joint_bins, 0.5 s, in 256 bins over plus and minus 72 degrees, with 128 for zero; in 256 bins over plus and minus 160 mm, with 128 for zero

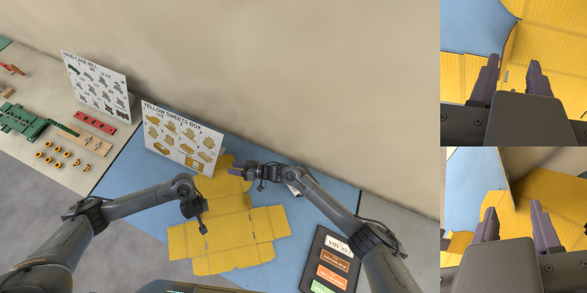R joints 25 33 -62 76 -33 17 52, 428 -31 124, 15 87 -46, 78 -39 -49, 40. L joints 22 29 -69 106 -84 -59 169, 233 104 104, 0 0 -100, 31 -95 0, 36. Torso joints 716. Base. Camera 216 6 943, 36 4 -93, 10 -99 0

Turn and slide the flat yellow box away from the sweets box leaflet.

135 110 122 101 128 145 118 110 128 128 128 128 128 128 128 98 128 128 128 128
